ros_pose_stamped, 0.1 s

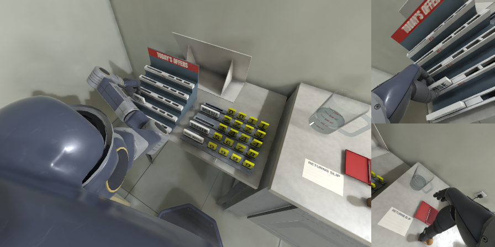R 517 -338 1119, 0 0 -100, 100 0 0, 96, tips 15 -12 123, 21 106 124, 4 106 125, -13 107 122, -28 104 102. L 443 555 880, 4 1 -100, -100 -8 -4, 2, tips 15 -35 125, 16 -59 126, 7 -45 63, -10 -43 56, -22 -42 51. Base. Head 32 56. Camera 94 38 1470, 48 30 -83, 53 -85 0
right_pose: {position: {x: 0.5167, y: -0.3380, z: 1.1189}, orientation: {x: -0.707, y: -0.707, z: 0.000, w: 0.002}}
right_gripper: {position: 0.0960}
right_thumb: {thumb_x: 0.0149, thumb_y: -0.0120, thumb_z: 0.1231}
right_index: {index_x: 0.0211, index_y: 0.1056, index_z: 0.1242}
right_middle: {middle_x: 0.0039, middle_y: 0.1063, middle_z: 0.1253}
right_ring: {ring_x: -0.0125, ring_y: 0.1067, ring_z: 0.1216}
right_little: {little_x: -0.0281, little_y: 0.1044, little_z: 0.1022}
left_pose: {position: {x: 0.4435, y: 0.5546, z: 0.8802}, orientation: {x: -0.736, y: 0.677, z: -0.013, w: 0.018}}
left_gripper: {position: 0.0019}
left_thumb: {thumb_x: 0.0151, thumb_y: -0.0351, thumb_z: 0.1249}
left_index: {index_x: 0.0159, index_y: -0.0586, index_z: 0.1257}
left_middle: {middle_x: 0.0067, middle_y: -0.0454, middle_z: 0.0629}
left_ring: {ring_x: -0.0101, ring_y: -0.0434, ring_z: 0.0556}
left_little: {little_x: -0.0218, little_y: -0.0417, little_z: 0.0509}
base: {forward: 0.0000, left: 0.0000, turn_left: 0.000}
head: {pan: 0.561, tilt: 0.970}

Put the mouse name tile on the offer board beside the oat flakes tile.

right_pose: {position: {x: 0.5165, y: -0.3377, z: 1.1193}, orientation: {x: -0.707, y: -0.707, z: 0.000, w: 0.001}}
left_pose: {position: {x: 0.4437, y: 0.5543, z: 0.8975}, orientation: {x: -0.736, y: 0.677, z: -0.013, w: 0.018}}
left_gripper: {position: 0.0070}
left_thumb: {thumb_x: 0.0151, thumb_y: -0.0311, thumb_z: 0.1249}
left_index: {index_x: 0.0148, index_y: -0.0626, index_z: 0.1257}
left_middle: {middle_x: 0.0067, middle_y: -0.0454, middle_z: 0.0628}
left_ring: {ring_x: -0.0102, ring_y: -0.0437, ring_z: 0.0553}
left_little: {little_x: -0.0214, little_y: -0.0417, little_z: 0.0509}
base: {forward: 0.0001, left: 0.0001, turn_left: 0.000}
head: {pan: 0.559, tilt: 0.970}
